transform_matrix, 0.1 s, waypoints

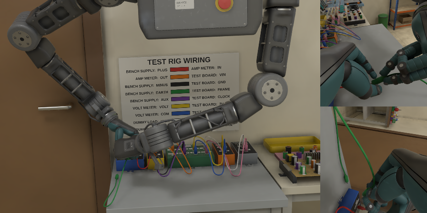R 132 229 105, 87 0 -50, 0 100 0, 0, tips 15 36 124, 16 53 126, 6 44 64, -10 43 57. L 162 227 99, -50 -1 -86, -1 100 0, 7, tips 15 -31 125, 16 -63 125, 6 -43 70, -10 -40 65. Base. Camera -1296 153 610, 97 -3 -23, -4 -100 -4
right matrix: -0.499 0.003 0.867 0.132 -0.002 1.000 -0.005 0.229 -0.867 -0.004 -0.499 0.105; gripper: 0.000; thumb: 0.015 0.036 0.124; index: 0.016 0.053 0.126; middle: 0.006 0.044 0.064; ring: -0.010 0.043 0.057
left matrix: -0.864 -0.008 -0.504 0.162 -0.005 1.000 -0.008 0.227 0.504 -0.004 -0.864 0.099; gripper: 0.007; thumb: 0.015 -0.031 0.125; index: 0.016 -0.063 0.125; middle: 0.006 -0.043 0.070; ring: -0.010 -0.040 0.065
base: 0.000 0.000 0.000

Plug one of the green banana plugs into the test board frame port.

right matrix: -0.560 0.003 0.829 0.117 0.000 1.000 -0.003 0.229 -0.829 -0.002 -0.560 0.115; thumb: 0.015 0.042 0.123; index: 0.017 0.048 0.124; middle: 0.006 0.044 0.066; ring: -0.010 0.043 0.059
left matrix: -0.867 -0.012 -0.499 0.164 -0.008 1.000 -0.011 0.229 0.499 -0.005 -0.867 0.103; thumb: 0.014 -0.030 0.125; index: 0.015 -0.063 0.126; middle: 0.006 -0.043 0.072
